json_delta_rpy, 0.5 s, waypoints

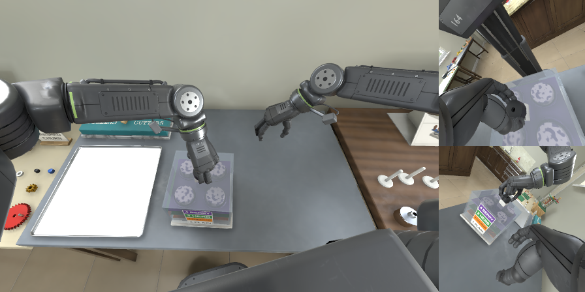R 444 -259 212, 0 0 -100, 19 98 0, 54, tips 12 6 105, 20 72 106, 5 72 106, -9 34 56, -18 32 50. L 386 -29 194, 13 2 -99, 97 22 13, 31, tips 14 -18 104, 20 -61 105, 5 -61 105, -8 -36 47, -18 -35 43. Base. Camera 127 -20 653, 58 -14 -80, -24 -97 0

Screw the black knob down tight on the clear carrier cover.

{"right": {"position": {"x": -0.3, "y": 0.3, "z": 0.1}, "grip": 0.67, "thumb": {"thumb_x": 0.1, "thumb_y": -0.2, "thumb_z": -0.1}, "index": {"index_x": 0.0, "index_y": 0.2, "index_z": 0.0}, "middle": {"middle_x": 0.0, "middle_y": 0.2, "middle_z": 0.0}, "ring": {"ring_x": 0.0, "ring_y": 0.1, "ring_z": 0.0}, "little": {"little_x": 0.2, "little_y": 0.0, "little_z": 0.1}}, "left": {"position": {"x": -0.7, "y": 0.0, "z": 0.7}, "rotation": {"roll": 0.3, "pitch": -0.4, "yaw": 52.1}, "grip": 0.47, "thumb": {"thumb_x": 0.2, "thumb_y": 4.1, "thumb_z": 0.1}, "index": {"index_x": -0.5, "index_y": -3.6, "index_z": 0.0}, "middle": {"middle_x": -0.1, "middle_y": -2.7, "middle_z": 0.0}, "ring": {"ring_x": -0.1, "ring_y": 0.7, "ring_z": 0.6}, "little": {"little_x": 0.3, "little_y": 0.0, "little_z": 0.0}}, "base": {"forward": 0.0, "left": -0.1, "turn_left": 0.0}}
